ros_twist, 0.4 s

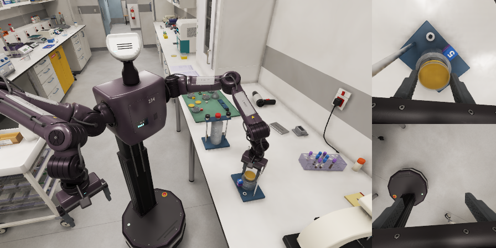R 324 -378 314, 0 0 -100, 0 -100 0, 110. L 570 283 112, 0 0 -100, -99 -10 0, 56. Base. Camera 785 -403 901, -57 58 -59, 72 70 -1

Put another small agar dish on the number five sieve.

right_twist: {linear: {x: -0.001, y: 0.000, z: 0.000}, angular: {x: 0.00, y: 0.00, z: 0.00}}
right_gripper: {position: 0.110}
left_twist: {linear: {x: 0.000, y: 0.000, z: -0.009}, angular: {x: 0.00, y: 0.00, z: 0.00}}
left_gripper: {position: 0.052}
cmd_vel: {linear: {x: 0.000, y: 0.000}, angular: {z: 0.000}}
